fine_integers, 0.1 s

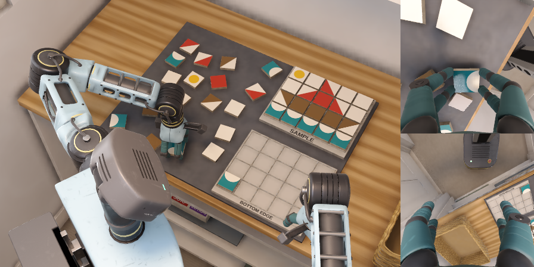R 371 -175 335, 0 0 -100, 0 100 0, 112, tips 19 -66 131, 19 66 131, -19 66 131, -19 -66 131. L 313 344 47, 0 0 -100, -68 -74 0, 41, tips 19 27 130, 19 -31 131, -19 -30 131, -19 28 131. Base. Camera -41 -523 1509, 25 50 -83, 87 -50 -4
37144,-17454,33513,0,-31397,-5,11170,1857,-6584,13116,1857,6568,13122,-1857,6568,13122,-1857,-6568,13122,31284,34418,4735,-29276,11387,11,4139,1850,2701,13047,1857,-3057,13080,-1857,-2976,13083,-1857,2792,13057,0,0,0

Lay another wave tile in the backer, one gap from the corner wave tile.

37173,-17481,33493,1,-31404,-15,11170,1857,-6583,13117,1857,6567,13123,-1857,6567,13123,-1857,-6567,13123,33344,30342,7214,-31218,3555,22,2638,1850,1432,12710,1857,-982,12522,-1857,-905,12529,-1857,939,12516,0,-2,-1
